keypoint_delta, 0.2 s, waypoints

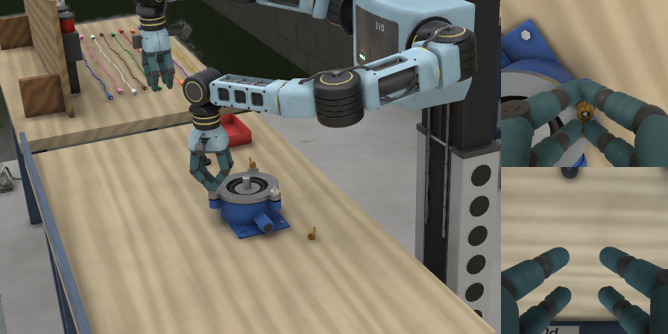R -260 655 1906, 0 100 0, 35 0 -94, 22, tips 19 -19 131, 19 19 131, -19 19 131, -19 -19 131. L -135 802 1644, 0 100 0, -98 0 18, 0, tips 19 2 129, 19 -7 130, -19 -7 131, -19 6 130. Base. Camera 907, -3 42 90, 100 6 0

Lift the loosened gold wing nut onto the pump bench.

R500500500502500496498500504t500500500i500500500m500500500r500500500 L503499501504499487500499512t500474481i500539466m500541465r500462467 B500500500
